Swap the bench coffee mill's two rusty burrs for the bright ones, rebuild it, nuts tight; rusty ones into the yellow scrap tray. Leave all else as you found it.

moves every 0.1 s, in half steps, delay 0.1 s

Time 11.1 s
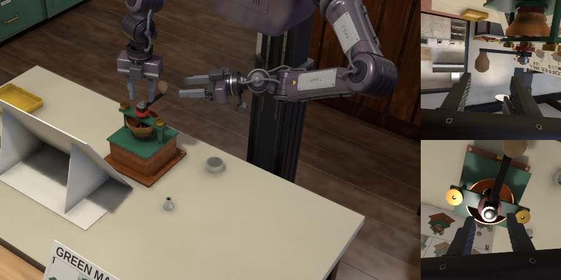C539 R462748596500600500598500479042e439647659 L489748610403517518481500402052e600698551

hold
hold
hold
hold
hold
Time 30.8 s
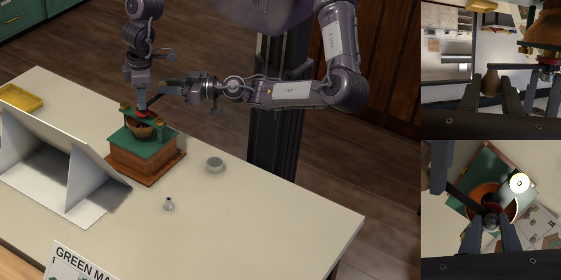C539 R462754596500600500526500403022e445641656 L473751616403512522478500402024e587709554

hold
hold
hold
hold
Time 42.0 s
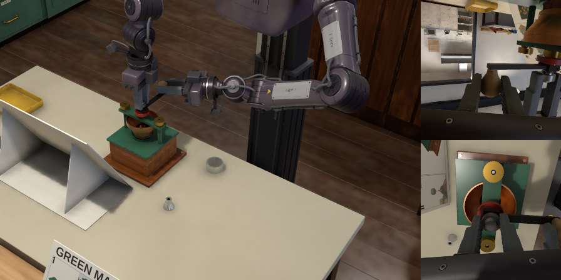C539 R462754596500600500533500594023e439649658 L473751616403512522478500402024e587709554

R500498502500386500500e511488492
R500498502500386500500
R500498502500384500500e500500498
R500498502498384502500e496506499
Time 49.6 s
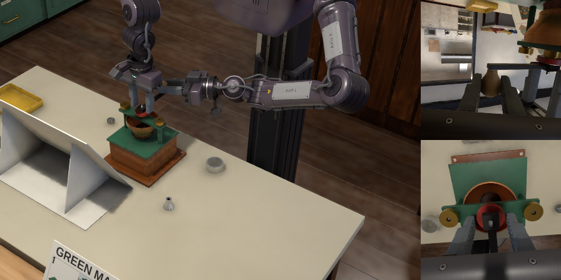C539 R462757597500600500418500557042e435659659 L473751617403512522478500402024e587709554

hold
R502498502500500500471
hold
hold
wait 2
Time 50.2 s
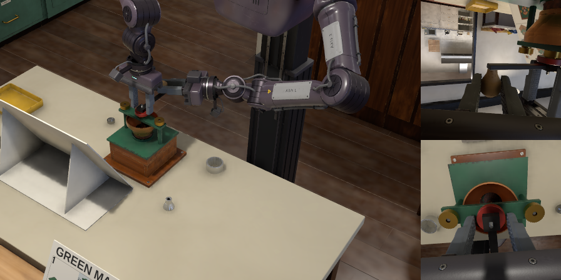C539 R462758596500600500418500557041e436659659 L473751617403512522478500402024e587709554

hold
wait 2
L502498502500500500528
hold
hold
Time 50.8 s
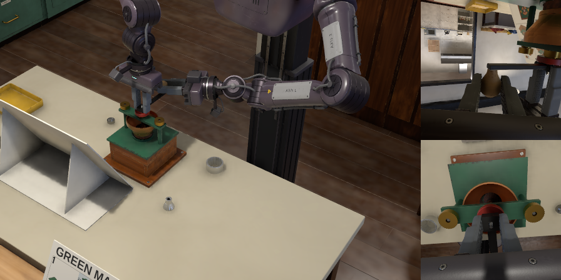C539 R462758596500600500418500557022e436659659 L473751616403512522478500402024e587709554

hold
hold
hold
hold
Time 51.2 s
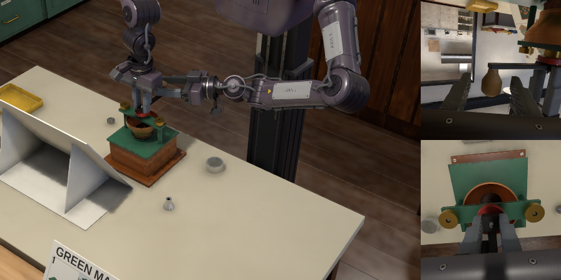C539 R462758596500600500418500557022e436659659 L473751617403512522478500402052e587709554

R501498504
L502500502
hold
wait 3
R501476504 L529494496
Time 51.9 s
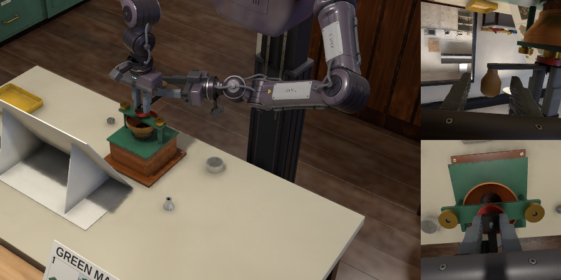C539 R462758596500600500418500557022e435659659 L473752616403512522478500402052e587709554

R501456506500504500500 L560492489e550474493
R498458524500522500500 L585488485
R493478545500544500500 L594486480e602466507
R486510569500570502500 L596488478e616462520
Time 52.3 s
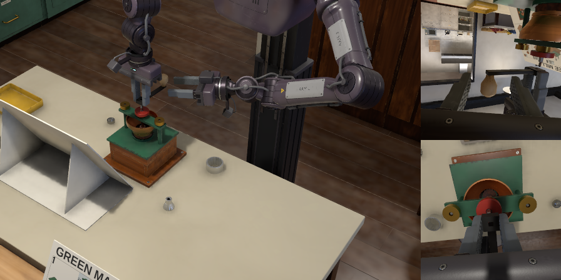C539 R462751598500600500422500563022e434656662 L484750614403512522478500402052e597704553

R479538586500588502500 L596488480e613452527
R478558592500594500500 L596488478e610442537
R479564588500590500500 L594488480e601436543
R482570582500584500500 L580490482
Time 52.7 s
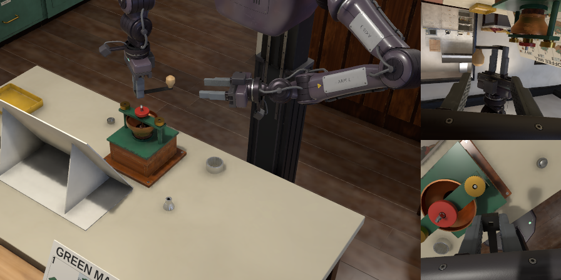C539 R458758615499600500473500596022e428662677 L506747609403513522478500402052e623694560

R484578577500578500500 L561492487
R486584569502570502500e494544542 L533496493
R487590561502560502500e495542532
R489594547500548500500e498546526
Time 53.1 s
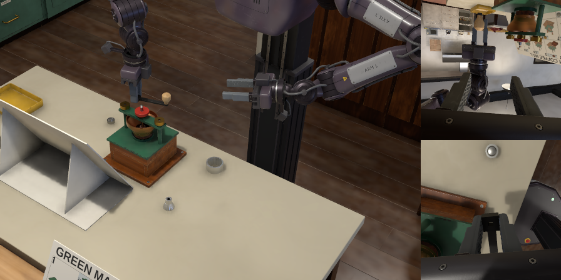C539 R454776632498600501532500595022e425673689 L519746606403512522478500402052e636684567

R491596535500536500500e500548514
R497582522500520500500e503540496
R501560508e504530486
R502538500e502516488
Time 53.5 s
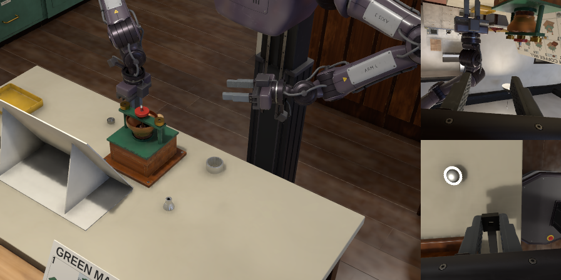C539 R452796640498600502557499582022e425683691 L519746606403512522478500402052e635684567

R502522500498500502520
R502510502
hold
R500500502
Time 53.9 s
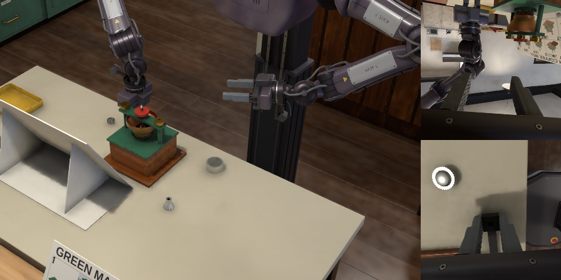C539 R452802640498600501557500582022e426686690 L519746605403512522478500402052e635684567

R500500502500500500500
hold
hold
hold
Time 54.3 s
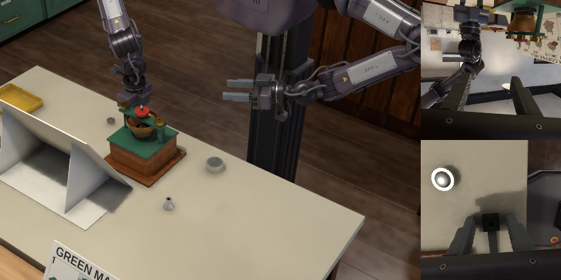C539 R452802640498600501557500582042e426686690 L519746605403512522478500402052e635684567

R500464500
R502426498500498500514
R504402488500494500500
R507390479500488500500
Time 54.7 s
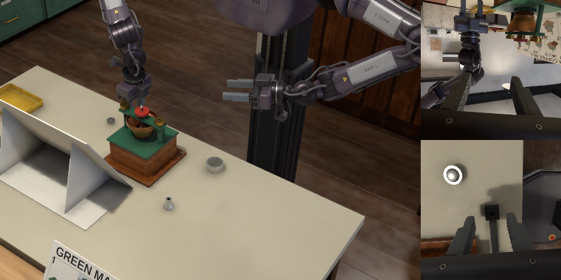C539 R452792639498600501556500583042e425682692 L519746605403512522478500402052e635684567

R509386465500482500500e498444486
R511390451500474498500e503442466
R515398438500466498500
R519406428502462498500e511442439
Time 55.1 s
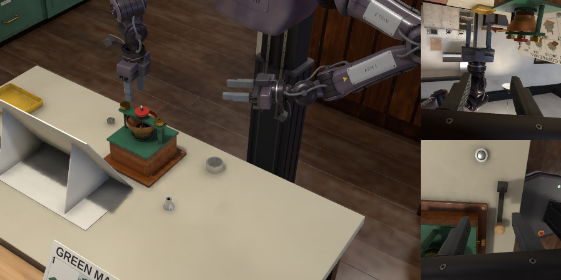C539 R454768630499600500542501591056e425671691 L519746606403512522478500402052e635684567

R521416416500456500500e524424419
R522430406500450500500e536422410
R525452399500446498500e540448407
R523476400500448498500e542476409
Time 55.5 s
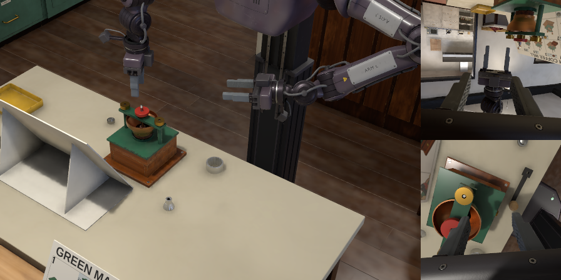C539 R459751610499600500508500600056e430656675 L519746605403512522478500402052e635684567

R517510426500462498500
R510534461498478500500
R504528486498490500500
hold
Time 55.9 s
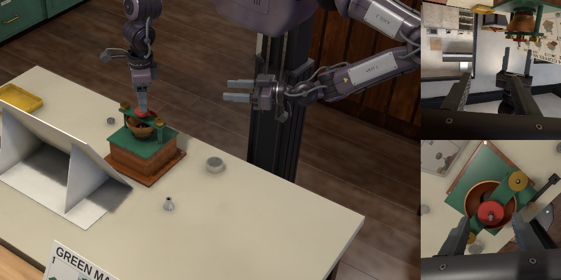C539 R462754596500600500483500599056e436654660 L519746605403512522478500402052e636684567

R499500504
hold
hold
hold
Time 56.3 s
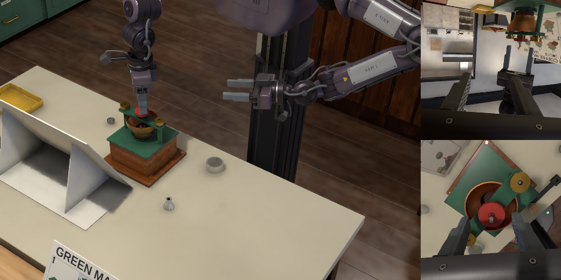C539 R462755596500600500483500599056e437655659 L519746606403512522478500402052e636684567

R497500504
R497500506
hold
hold
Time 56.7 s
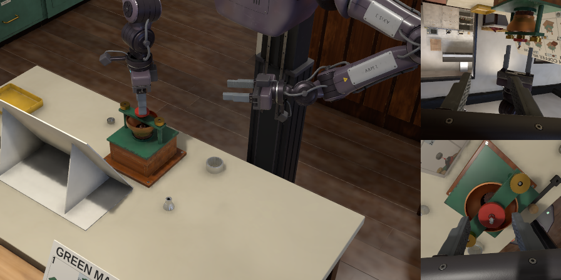C539 R462755596500600500483500599056e437655659 L519746605403512522478500402052e636684567

hold
R499512504
R501526504
R501526504
R499516504
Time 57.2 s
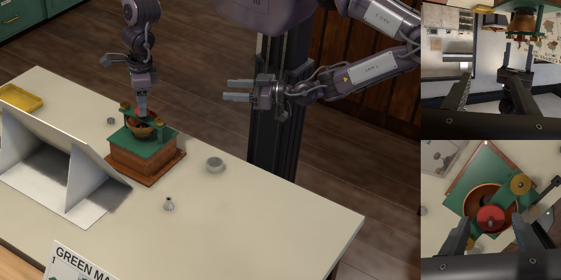C539 R462758596500600500483500599056e436657658 L519746605403512522478500402052e636684567

R499506504
hold
hold
R500500502500500500474
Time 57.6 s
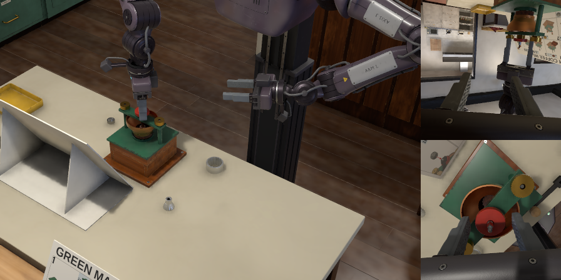C539 R462760596500600500483500599056e436658658 L519746605403512522478500402052e636684567

hold
hold
hold
hold
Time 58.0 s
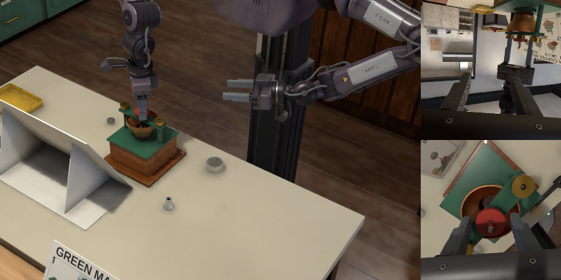C539 R462760596500600500483500599044e436658658 L519746605403512522478500402052e636684567

hold
hold
hold
R499484504
R499472504
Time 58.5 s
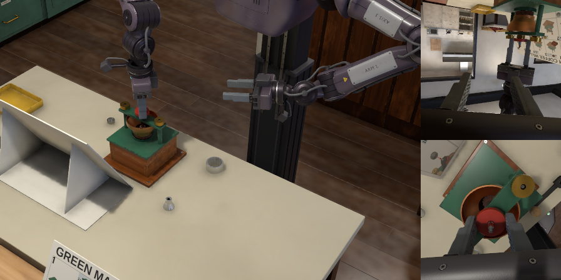C539 R462760596500600500483500599039e436658658 L519746605403512522478500402052e636684567

R502462502
R506458503
R525466510
R551482514
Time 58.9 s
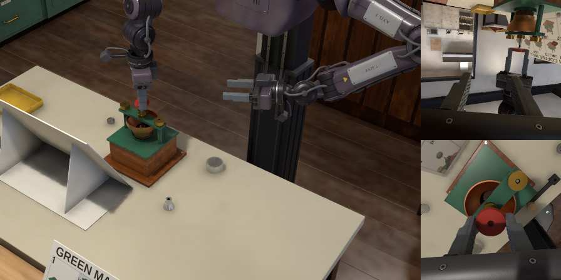C539 R463752596500600500483500599039e436655660 L519746605403512522478500402052e636684567

R577510510e517504468
R593536500e528518446
R588558483
R574568467
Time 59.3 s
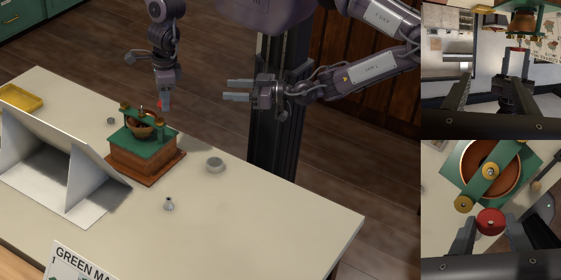C539 R480756597500600501483499599039e440655653 L519746606403512522478500402052e635684567

R556576452
R541580441
R527582439
R517584440
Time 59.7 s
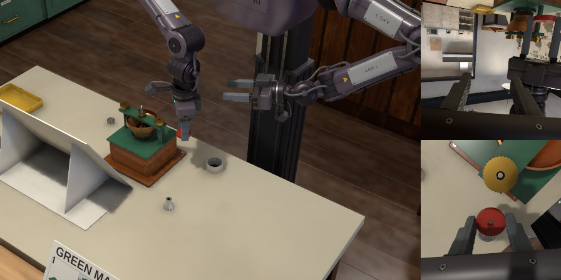C539 R492774585500600501483499599039e451667638 L519746605403512522478500402052e635684567

R510590447
R504594458e559564468
R500582476e545558483
R498562490e524556500
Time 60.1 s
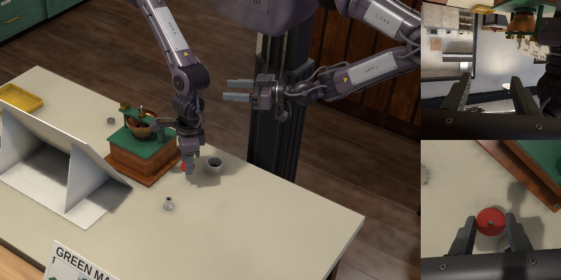C539 R494794574500600501483499599039e464681630 L519746605403512522478500402052e635684567

R496540499e514542502
R497524504498500500517
R497510504
R499502504
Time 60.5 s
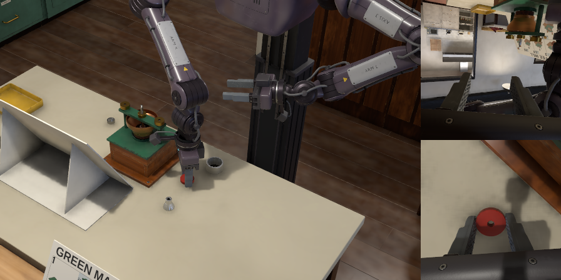C539 R494803574500600500483500599039e467690629 L519746605403512522478500402052e635684567

hold
hold
hold
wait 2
R500468502
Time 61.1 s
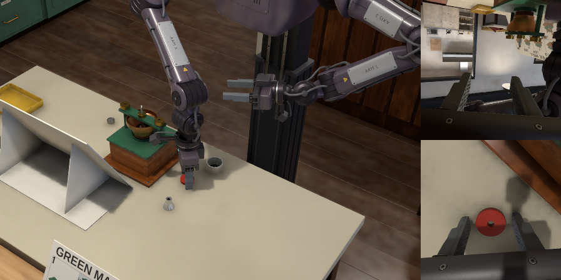C539 R494803574500600500483500599056e467691629 L519746605403512522478500402052e635684567

R500436502500500500488
R499412504
R499398506500506500500
R490392511500532500500
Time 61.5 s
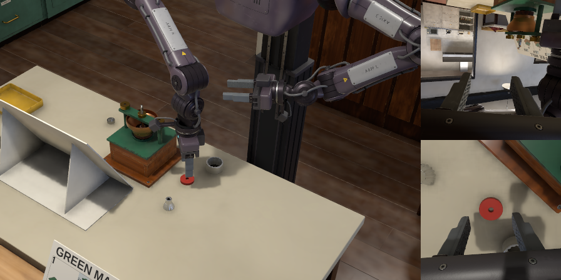C539 R493788574500600500483500599056e463683630 L519746605403512522478500402052e635684567

R479398517502560500500e462454523 Le500500500
R470414524502582500500e466450523
R466430527500596500500e470444526
R466442527500602498500e471450528
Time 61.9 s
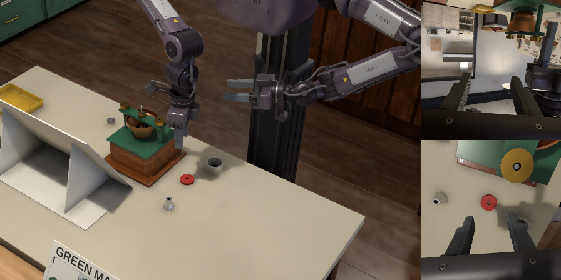C539 R489767577499600500532501595044e454672635 L519746605403512522478500402052e635684567

R468450527500602498500e473464528
R466458527500602500500e478466527
R466466527500602500500e480468527
R466474527500600498500e480484525
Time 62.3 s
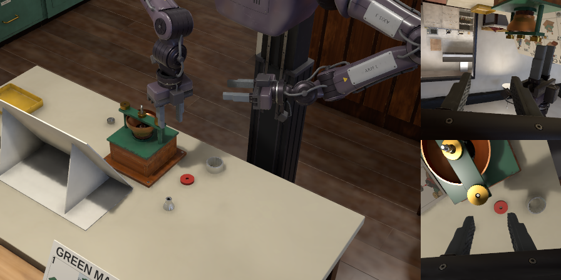C539 R481757582499600499589501545044e448662642 L519746605403512522478500402052e635684567

R468484527500594498500e480490525
R475502520500572500500e490492515
R484516514500548500500e495502505
R493512509502524500500e498508500
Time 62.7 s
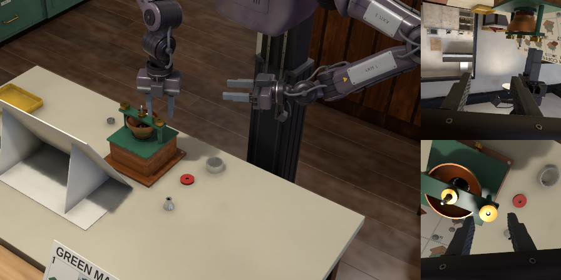C539 R475756587500600500599500485044e443658648 L519746605403512522478500402052e635684567

hold
R502500502500500500500
hold
R499500504
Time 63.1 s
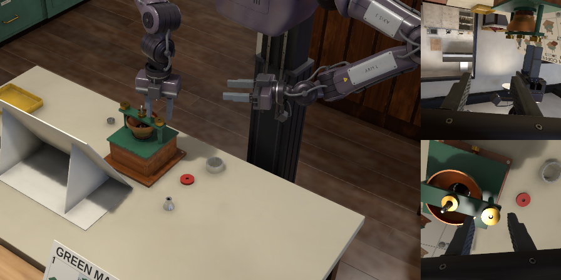C539 R474757587500600500598500478044e443659648 L519746605403512522478500402052e635684567

R499512504
R499524504
R502522502
R500514502
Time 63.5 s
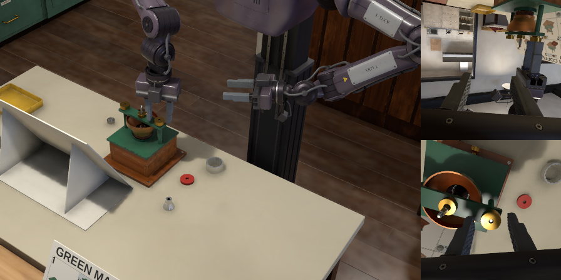C539 R474760587500600500598500478044e443661648 L519746605403512522478500402052e635684567

R499508504
hold
hold
hold
R500498502500500500472
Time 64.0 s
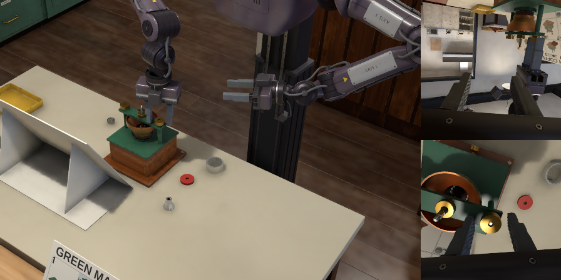C539 R474762587500600500598500478044e443662647 L519746605403512522478500402052e635684567

hold
hold
hold
hold
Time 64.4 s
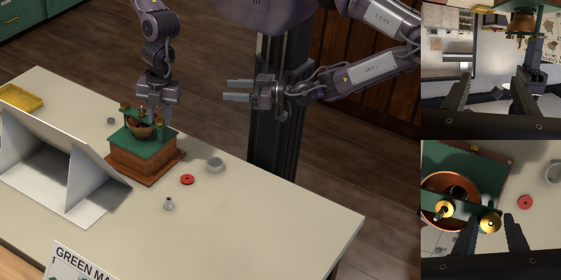C539 R474762587500600500598500478027e443662647 L519746605403512522478500402052e635684567

hold
R501498504498476500500
R501498504498432500500
R501498504500400500500e513472492
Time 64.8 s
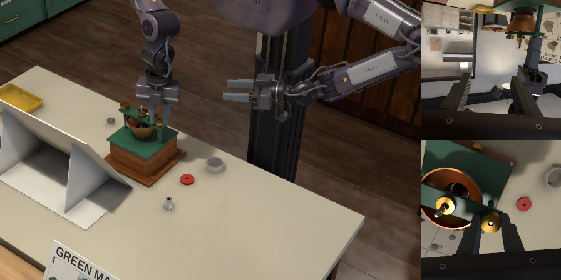C539 R474762587500600500600500492025e443662647 L519746605403512522478500402052e635684567

R501498504500390500500
R499498504500390500500e520470489
R499498504500392500500
R499498504500392500500e524466489
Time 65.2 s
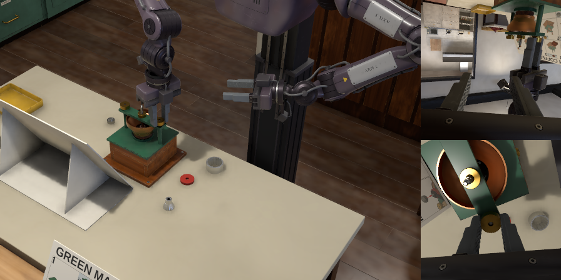C539 R474762587500600500573500568025e446655646 L519746605403512522478500402052e635684567

R499498504500390500500
R499498504500390500500
R499498504500392500500e513488494
R499498504500392502500e503502496
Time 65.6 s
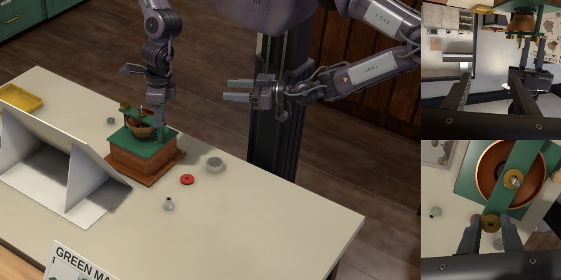C539 R474762587500600500499500600025e450648645 L519746605403512522478500402052e635684567

R499498504500390502500
R500498502500390500500e505500495
R500498502500390500500e496510499
R500498502500392500500
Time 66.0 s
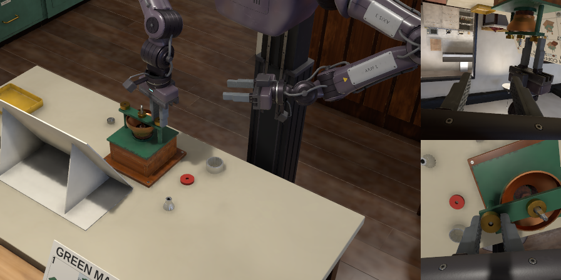C539 R474762587500600500426500567025e451648644 L519746605403512522478500402052e635684567

R500498502500392500500e505498497
R500498502500390500500e496508499
R500498502500390500500
R500498502500390500500e505498497
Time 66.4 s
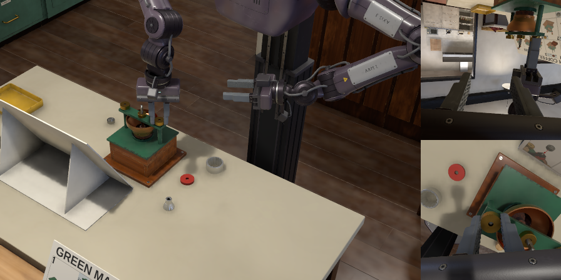C539 R474762587500600500400500491025e450648645 L519746605403512522478500402052e635684567

R500498502500392500500e496508499
R500498502500390500500e500502498
R502498502500390500500e502498498
R502498502500390500500e498504500
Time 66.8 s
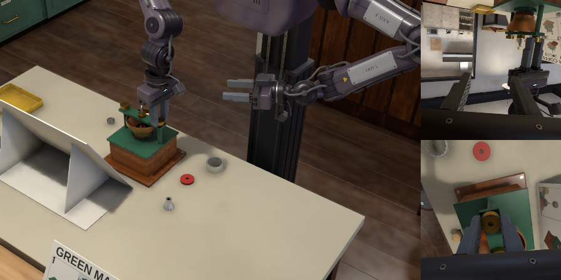C539 R474762587500600500440500420025e451648644 L519746605403512522478500402052e635684567

R502498502500390500500
R502498502500392500500
R502498502500392500500
R501498504500414500510
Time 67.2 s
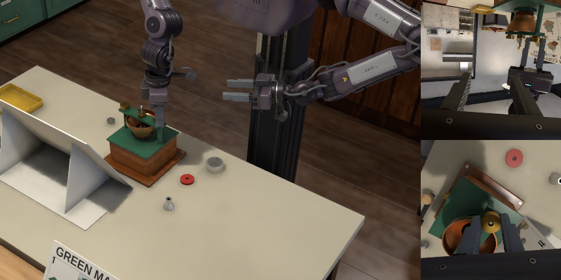C539 R474762587500600500518500402025e453645644 L519746605403512522478500402052e635684567

R501498504500458500500
hold
hold
hold
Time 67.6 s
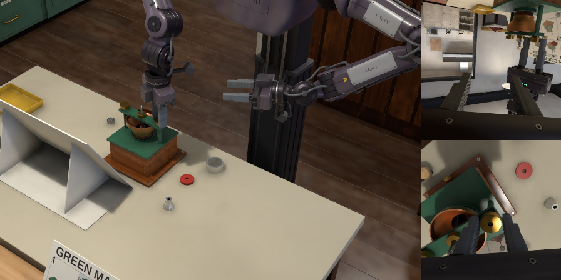C539 R474762587500600500546500411035e456642643 L519746605403512522478500402052e635684567

hold
R498500502
hold
hold
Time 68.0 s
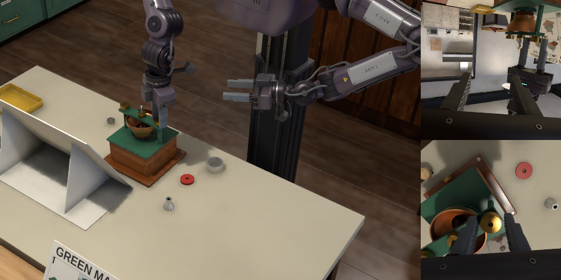C539 R474762587500600500545500411035e456642643 L519746605403512522478500402052e635684567

hold
R501498504500548500500
R501498504500594500500
R497500504498610500500
R498500502498610500500
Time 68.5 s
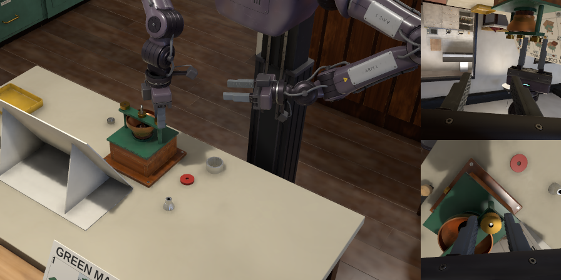C539 R475762587500600500512500401035e453645644 L519746605403512522478500402052e635684567

R500498502500612500500
R502498502500612500500
R502498502500610500500
R499498504500610500500
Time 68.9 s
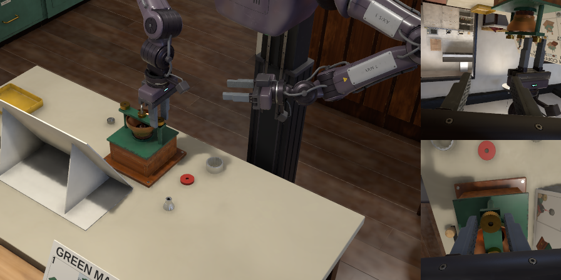C539 R474762587500600500434500425035e447653646 L519746605403512522478500402052e635684567

R499500504500612500500
R499500504500612500500
R500500502500610500500e491524503
R500498502500610500500
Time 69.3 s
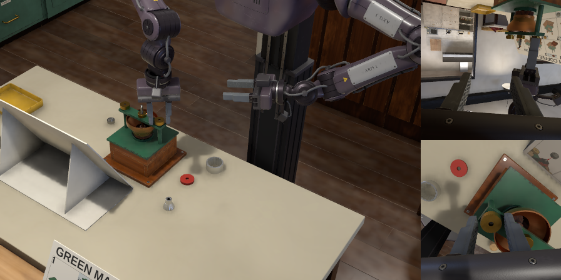C539 R474762587500600500400500500035e443660647 L519746605403512522478500402052e635684567

R502498502500612500500
R501500504500612500500e498512500
R499500504500610500500e503504496
R500498502500610502500e505498495
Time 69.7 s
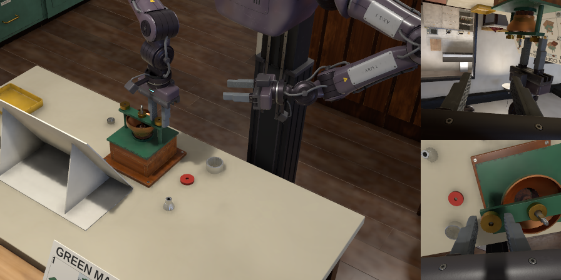C539 R474762587500600500434500575035e442665648 L519746605403512522478500402052e635684567

R501500504500610500500e503504496
R502498502500610500500e500498500
R499498504500612500500e503504496
R500498502500612500500e503502496
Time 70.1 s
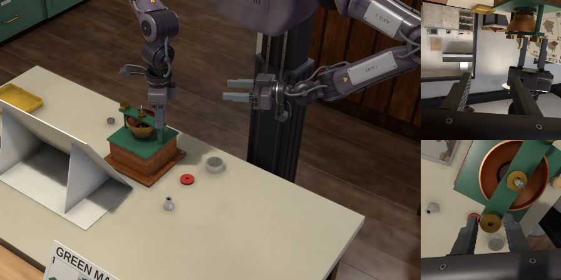C539 R474762587500600500512500599035e442665648 L519746605403512522478500402052e635684567

R500500502500610500500e500498500
R500498502500610500500e500498500
R501498504500612500500e500500500
R499498504500612500500e503502496
